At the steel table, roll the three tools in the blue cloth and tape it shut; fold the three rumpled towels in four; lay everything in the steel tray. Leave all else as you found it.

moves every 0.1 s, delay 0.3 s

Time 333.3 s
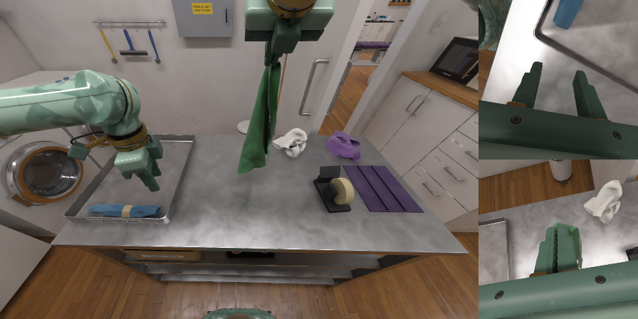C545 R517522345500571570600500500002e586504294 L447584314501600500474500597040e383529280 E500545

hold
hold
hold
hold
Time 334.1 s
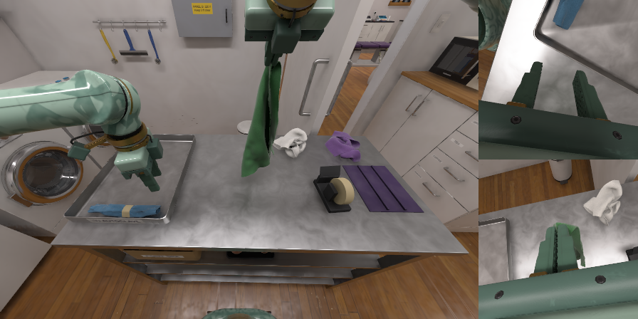C545 R517522345500571570600500500002e586504294 L447584314501600500474500597040e383529280 E500545

hold
hold
hold
hold
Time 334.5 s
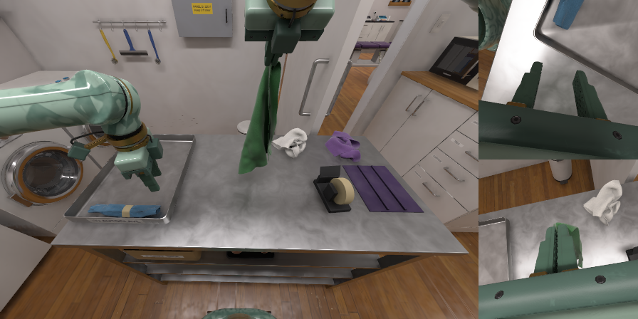C545 R517522345500571570600500500002e586504294 L447584314501600500474500597040e383529280 E500545

hold
hold
hold
hold
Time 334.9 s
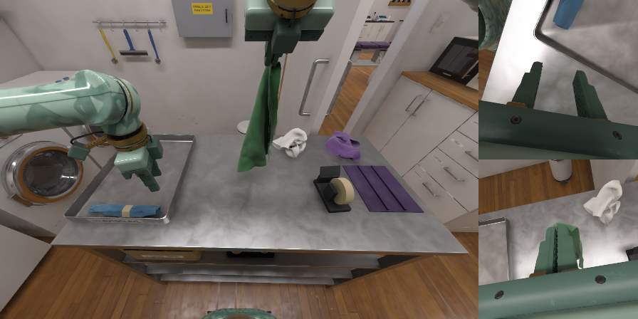C545 R517522345500571570600500500002e586504294 L447584314501600500474500597040e383529280 E500545

hold
hold
hold
hold
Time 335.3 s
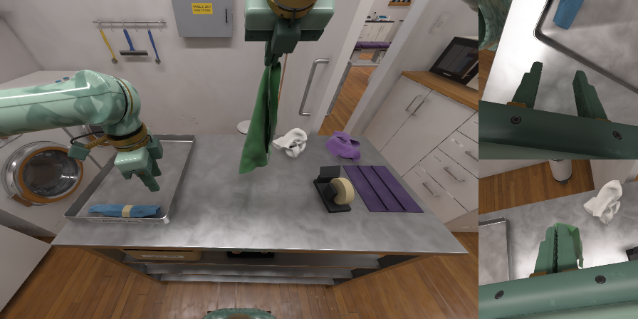C545 R517522345500571570600500500002e586504294 L447584314501600500474500597040e383529280 E500545

hold
hold
hold
hold
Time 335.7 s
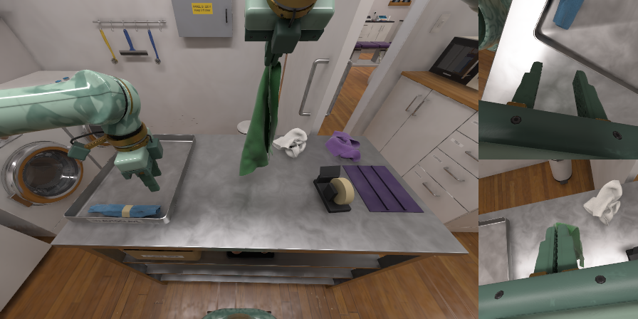C545 R517522345500571570600500500002e586504294 L447584314501600500474500597040e383529280 E500545

R499499500 L501499500500499499500
R498498501 L503499501501498498500
R497497503 L505499502502496497500
R495496504501500500500 L507498503503494496496
R493495505502500500500 L510498505503491495500
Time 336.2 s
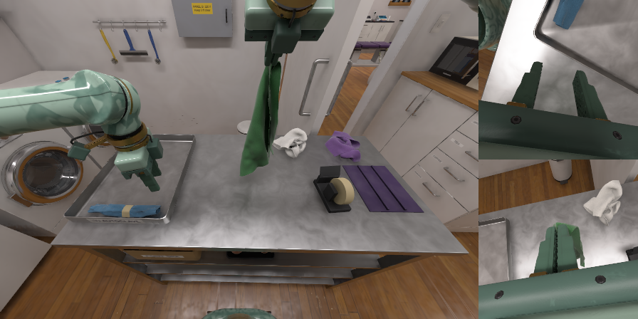C545 R517522345500571570600500500002e586504294 L447584314501600500473500596040e383529280 E500545

R492494506502500500500 L512498506504490493497
R491494507502500500500 L513497507505488492500
R489493508 L514497508505487491497
R489492509502500500500 L515497509505487490500
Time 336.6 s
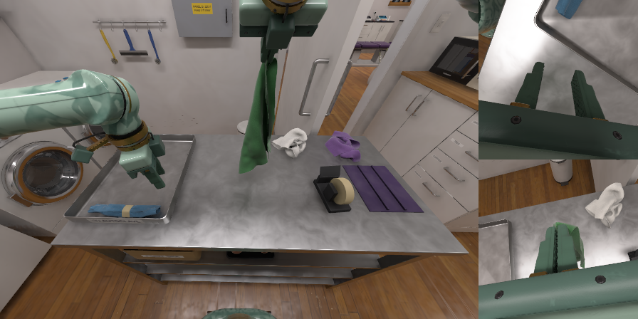C545 R515521347500570571600500500002e583503295 L450583316507600504464499593036e383530280 E500545

R489492509 L515497509505487490497
R490493508502499500500 L516496508506487491500
R490492508503499500500 L518496509507488491500
R490492509 L520496510507488491500
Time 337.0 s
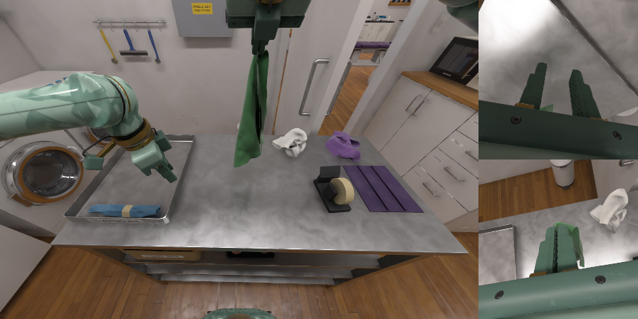C545 R511518351501569572600499500002e577503296 L456582320518597514447498585030e383531279 E500545

R489493510502500501500 L520496510508488492500
R489494509 L522496511509488492500
R490493509502500500500 L524496512510488492500
R490493510 L525496513510488492500
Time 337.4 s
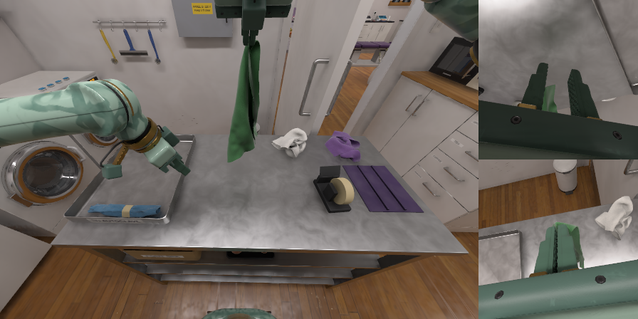C545 R506515355500567574600499500002e572503297 L464581324527592527431499573027e383533281 E500545

R490494510502500500500 L525496512510489493500
R490494509 L523496511510490493500
R491494508 L521495510509491494500
R493495506 L517496508507492495500
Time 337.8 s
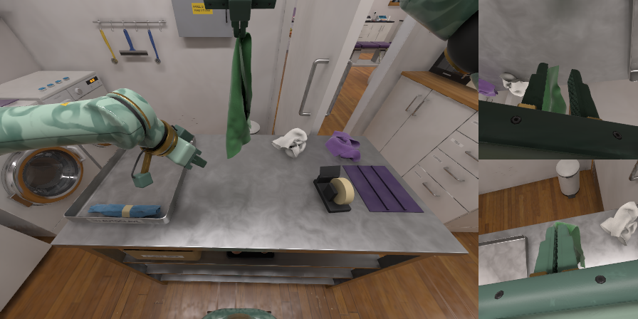C545 R501512360500566575600500500002e565503298 L474579330531584545419498559027e388534286 E500545

R495496505502500500500 L514497506506494496500
R496497503 L509498504504496497500
R497497501 L505499502503497498500
R499498500 L502499500
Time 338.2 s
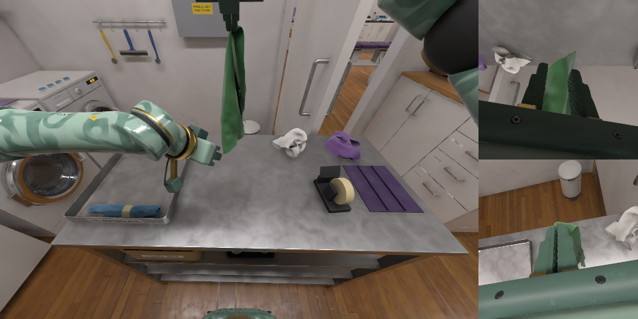C545 R497510364500565576600499500002e559503298 L484577334530574560411499546027e396536292 E500545

hold
hold
hold
hold
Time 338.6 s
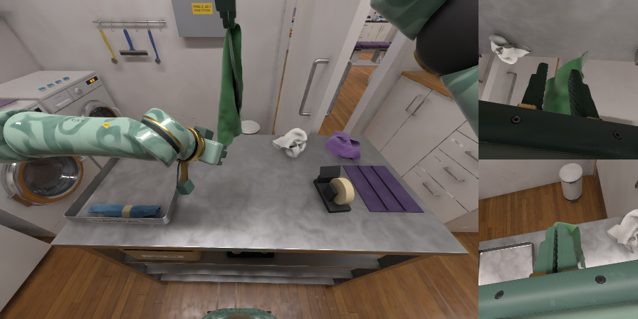C545 R496510365500564577600499500002e558503298 L486577336530571564409500542027e398537294 E500545

hold
hold
hold
hold
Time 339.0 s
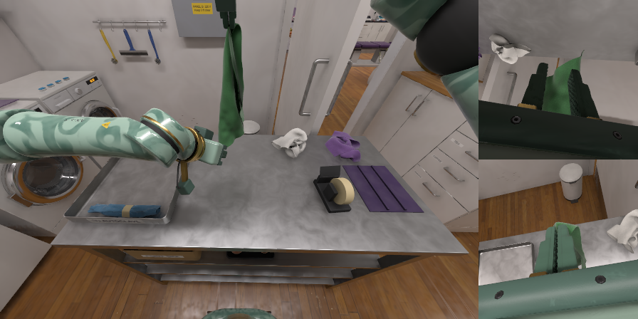C545 R496510365500564577600499500002e558503298 L486577336530571564409500542027e398537294 E500545

hold
hold
hold
hold
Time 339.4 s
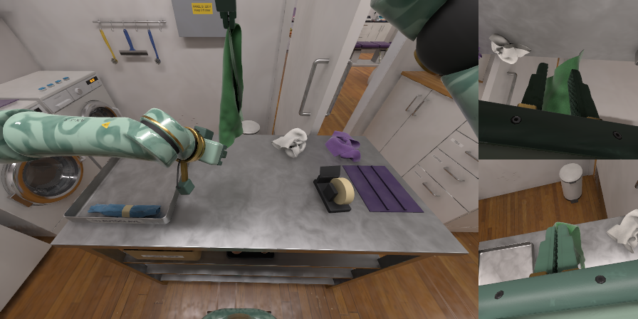C545 R496510365500564577600499500002e558503298 L486577336530571564409500542027e398537294 E500545

hold
hold
hold
hold
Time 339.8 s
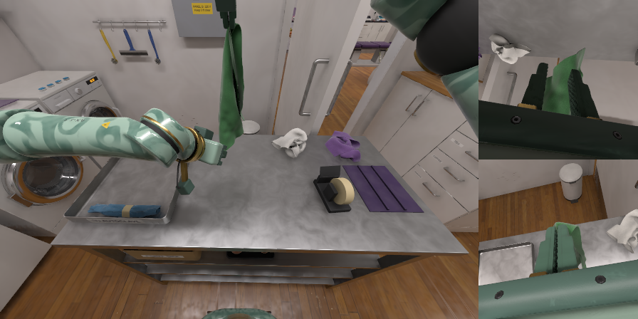C545 R496510365500564577600499500002e558503298 L486577336530571564409500542027e398537294 E500545

hold
hold
hold
hold
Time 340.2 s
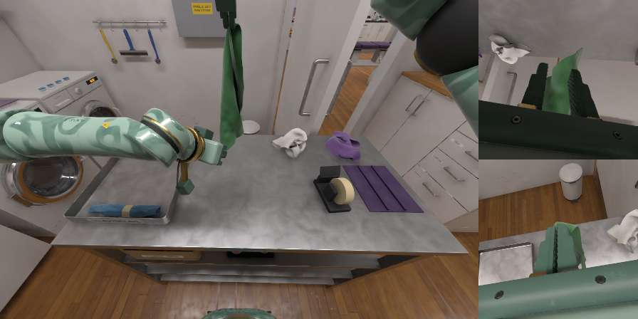C545 R496510365500564577600499500002e558503298 L486577336530571564409500542027e398537294 E500545

hold
hold
hold
hold
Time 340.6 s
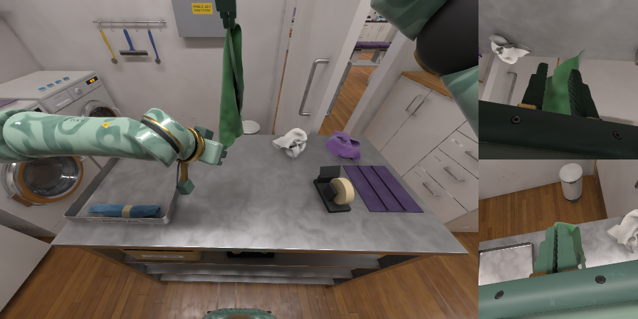C545 R496510365500564577600499500002e558503298 L486577336530571564409500542027e398537294 E500545

hold
L501499500
L502497500500499500500
L504495501500498500500
L508491502500496500500
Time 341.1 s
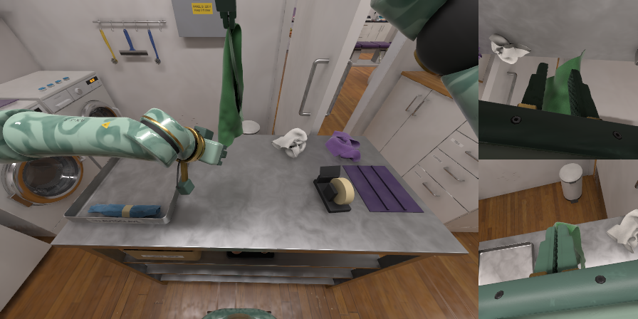C545 R496510365500564577600499500002e558503298 L486577336530571564409500542027e398537294 E500545

L511486502500493500500
L514483502500492501500
L516481503500491501500
L517480503500491500500
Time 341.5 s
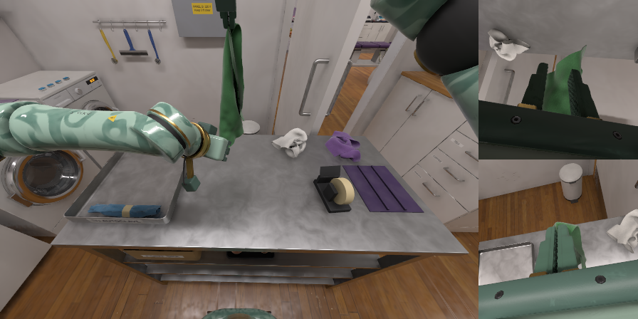C545 R496510365500564577600499500002e558503298 L489574336527571565407500538027e401535295 E500545

L517480503500491500497
L515482502500491500500
L513485502501492500500
L509489501501495500500
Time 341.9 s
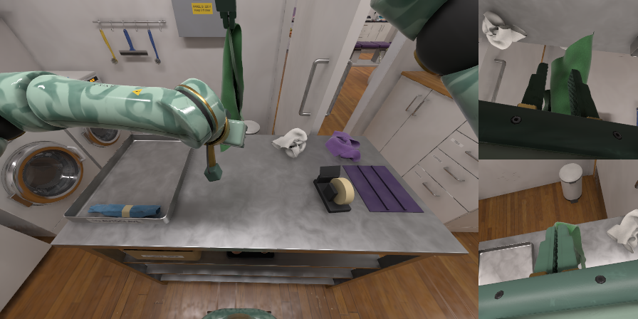C545 R496510365500564577600499500002e558503298 L496566338517571568403500525025e413526300 E500545

L505493501500497500500
L502496500
hold
hold
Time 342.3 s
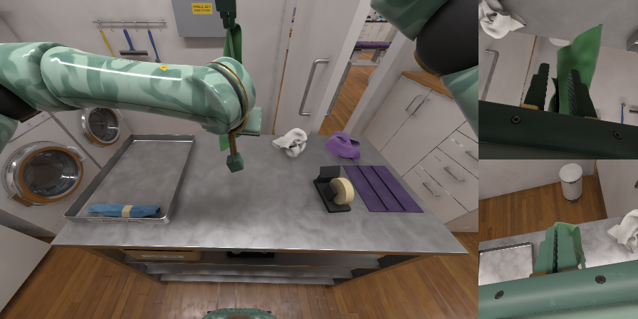C545 R496510365500564577600499500002e558503298 L501560339510571570401500515024e423518301 E500545

hold
L500500500
L500500502
L501500504
L501501508500498500500
L502501512
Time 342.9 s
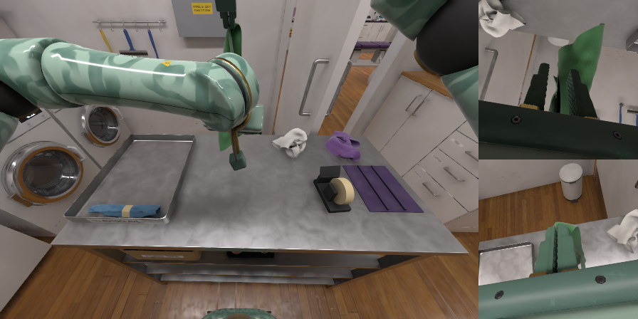C545 R496510365500564577600499500002e558503298 L501560339510571570401500514024e424518301 E500545

L502502515501498500500
L502502516501498500500
L502501515500498500500
L501500513
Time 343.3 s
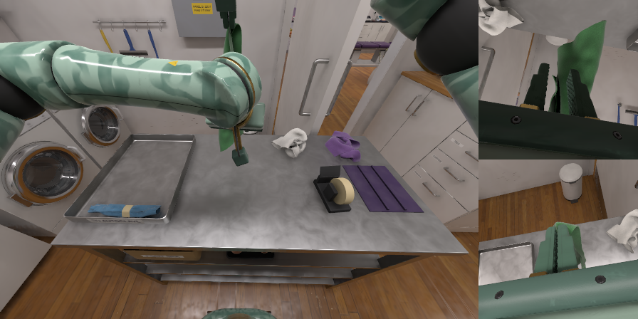C545 R496510365500564577600499500002e558503298 L502560343509571570401500512024e425519302 E500545

L501500512
L501500511
L501500510
L501500510
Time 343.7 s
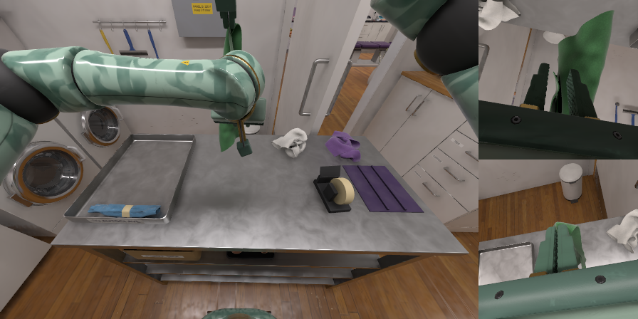C545 R496510365500564577600499500002e558503298 L502561350507571570400500510024e427521303 E500545

L501499508
L501499507
L501500505
L501500503
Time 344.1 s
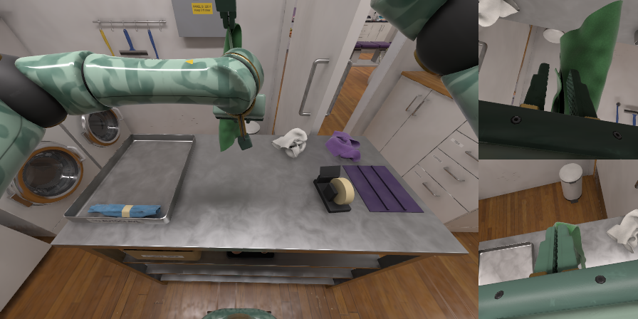C545 R496510365500564577600499500002e558503298 L503561355507571570400500510024e428523304 E500545

L500499501
hold
hold
hold
